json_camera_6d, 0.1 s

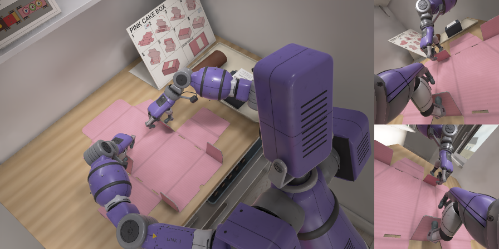R -107 3 1403, -6 64 77, -86 36 -37, 23, tips 18 21 105, 17 75 108, 6 44 74, -10 40 66. L -216 111 1323, 5 52 85, -33 82 -47, 23, tips 18 -21 105, 16 -75 108, 6 -43 75, -10 -40 65. Base. Camera 1178, -2 -60 -80
{"right": {"position": [-0.107, 0.003, 1.403], "rotation": [0.513, 0.680, -0.523, -0.856, 0.360, -0.372], "gripper": 0.023, "thumb": [0.018, 0.021, 0.105], "index": [0.017, 0.075, 0.108], "middle": [0.006, 0.044, 0.074], "ring": [-0.010, 0.040, 0.066]}, "left": {"position": [-0.216, 0.111, 1.323], "rotation": [0.942, 0.259, -0.213, -0.332, 0.816, -0.474], "gripper": 0.023, "thumb": [0.018, -0.021, 0.105], "index": [0.016, -0.075, 0.108], "middle": [0.006, -0.043, 0.075], "ring": [-0.010, -0.040, 0.065]}, "base": [0.000, 0.000, 0.000]}

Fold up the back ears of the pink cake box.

{"right": {"position": [-0.116, 0.025, 1.412], "rotation": [0.512, 0.683, -0.521, -0.856, 0.356, -0.375], "gripper": 0.024, "thumb": [0.018, 0.019, 0.106], "index": [0.017, 0.075, 0.108], "middle": [0.006, 0.044, 0.074], "ring": [-0.010, 0.040, 0.065]}, "left": {"position": [-0.205, 0.113, 1.348], "rotation": [0.943, 0.259, -0.211, -0.330, 0.819, -0.470], "gripper": 0.024, "thumb": [0.018, -0.020, 0.106], "index": [0.017, -0.074, 0.107], "middle": [0.006, -0.043, 0.075], "ring": [-0.010, -0.040, 0.065]}, "base": [0.000, 0.000, 0.000]}
